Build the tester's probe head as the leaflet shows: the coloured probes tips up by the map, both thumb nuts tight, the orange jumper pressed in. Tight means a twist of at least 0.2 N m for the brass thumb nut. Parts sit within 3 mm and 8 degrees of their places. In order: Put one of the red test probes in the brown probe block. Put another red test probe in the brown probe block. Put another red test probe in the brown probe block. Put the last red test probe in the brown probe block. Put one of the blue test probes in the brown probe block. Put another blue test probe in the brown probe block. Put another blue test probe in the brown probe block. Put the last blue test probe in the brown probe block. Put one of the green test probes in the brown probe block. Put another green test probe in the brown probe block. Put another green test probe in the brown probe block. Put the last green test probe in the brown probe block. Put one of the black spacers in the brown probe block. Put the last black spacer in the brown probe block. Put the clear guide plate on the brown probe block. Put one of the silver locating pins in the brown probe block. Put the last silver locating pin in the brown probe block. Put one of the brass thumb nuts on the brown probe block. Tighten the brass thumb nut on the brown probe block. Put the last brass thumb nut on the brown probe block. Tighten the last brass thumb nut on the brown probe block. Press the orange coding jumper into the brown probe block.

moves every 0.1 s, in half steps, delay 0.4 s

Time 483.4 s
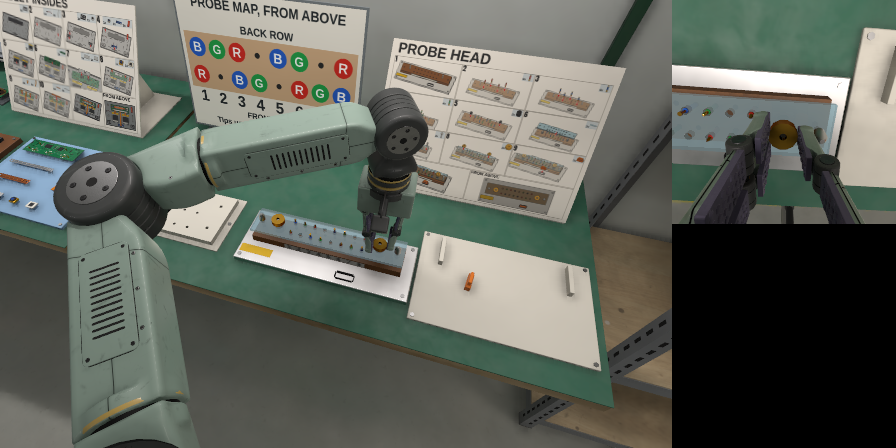C551 R521635349501600500597499475023e434584325

R498500500500544500500
R498500500500546500500
R500500502500546502500
R500500502500546500500
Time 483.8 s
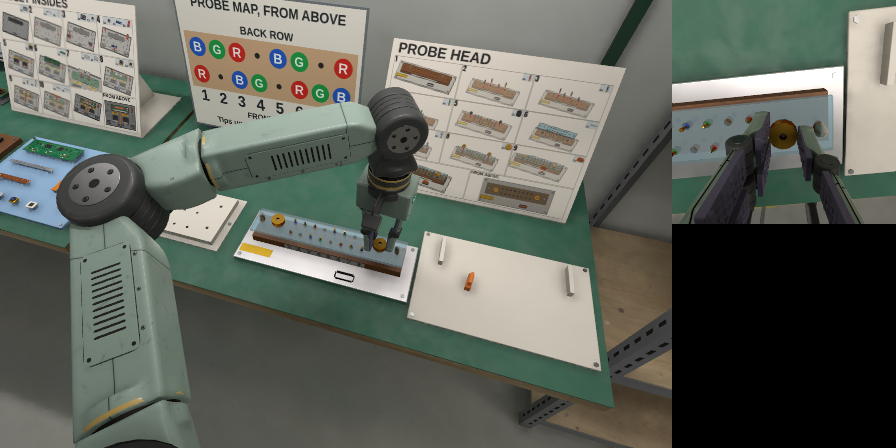C551 R521635349500600499588500453024e434585325

R500500500500544500500
R498500498500526500500
hold
R498500500500502500500
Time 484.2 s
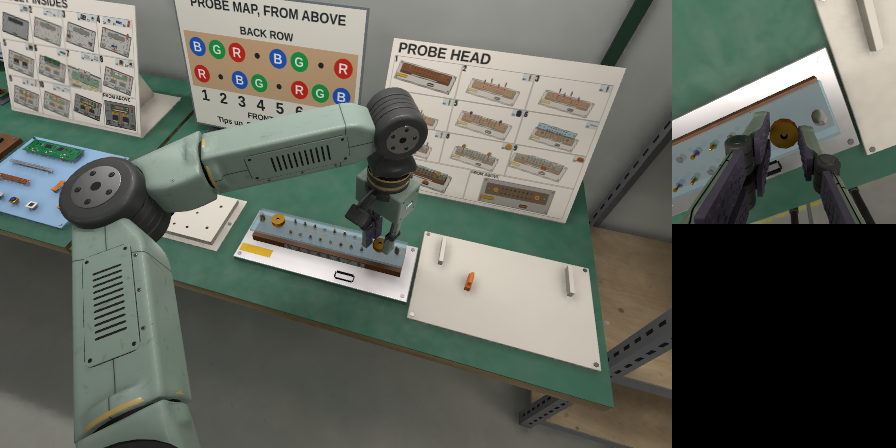C551 R521635349500600499568500427024e435587325

hold
R498500500500500502514
R498500500500500502507
hold
